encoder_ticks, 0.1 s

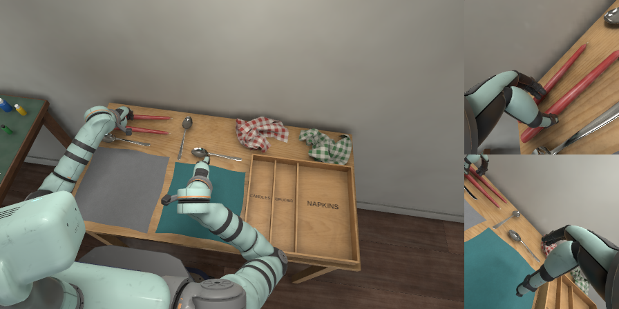R joints 27 29 -32 142 56 -137 101, 399 -138 163, 18 0 -98, 98 0 18, 81, tips 13 -10 103, 18 89 104, 3 90 105. L joints 40 15 -12 77 32 -81 45, 624 186 43, 5 0 -100, -100 -1 -5, 41, tips 13 -13 105, 18 -66 105, 4 -66 105. Torso joints 269. Base. Camera 56 -245 985, 47 3 -88, 13 -99 3
2360,2381,1686,3661,2685,490,3192,81,13,-10,103,18,89,104,3,90,105,2508,2221,1909,2922,2408,1122,2563,41,13,-13,105,18,-66,105,4,-66,105,269,0,0,2048

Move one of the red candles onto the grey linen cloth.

2360,2381,1686,3661,2684,491,3192,81,13,-10,103,18,89,104,3,90,105,2509,2221,1906,2912,2404,1133,2560,40,13,-13,104,18,-66,105,4,-66,105,269,0,0,2048
